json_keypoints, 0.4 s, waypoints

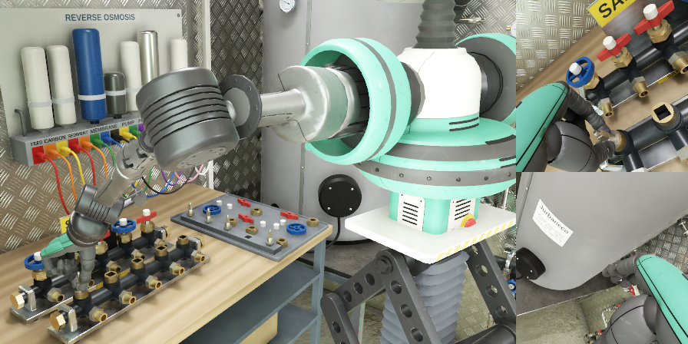R 263 -356 486, -1 1 -100, 88 -48 -1, 96, tips 15 -12 123, 21 106 124, 4 106 125, -13 107 122, -28 104 102. L 342 559 95, 1 0 -100, -93 -36 -1, 0, tips 15 -36 124, 16 -57 126, 7 -43 68, -10 -40 60, -21 -39 54. Base. Camera -505 753 597, 77 -56 -32, -58 -81 1
{"right": {"points": [264.0, -357.1, 606.0, 211.9, -328.8, 486.6, 313.8, -384.1, 485.3], "thumb": [15.0, -12.0, 123.1], "index": [21.1, 105.7, 124.2], "middle": [4.0, 106.3, 125.3], "ring": [-12.5, 106.7, 121.6], "little": [-28.2, 104.4, 102.2]}, "left": {"points": [340.7, 558.1, 215.3, 332.6, 554.9, 95.2, 351.3, 562.2, 95.4], "thumb": [14.6, -35.8, 123.6], "index": [16.0, -56.8, 125.7], "middle": [6.6, -43.4, 67.9], "ring": [-9.6, -40.5, 60.0], "little": [-20.9, -39.4, 54.4]}, "base": [0.0, 0.0, 0.000]}

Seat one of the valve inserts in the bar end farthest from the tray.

{"right": {"points": [265.4, -355.5, 606.0, 213.1, -327.4, 486.6, 315.1, -382.6, 485.3]}, "left": {"points": [341.3, 557.0, 187.9, 331.8, 553.3, 67.9, 350.4, 560.5, 67.9], "thumb": [19.8, -71.7, 104.6], "index": [24.6, -19.6, 103.4], "middle": [6.7, -43.4, 63.5], "ring": [-9.6, -41.5, 57.0], "little": [-21.2, -40.7, 51.2]}, "base": [-0.2, 0.0, 0.001]}
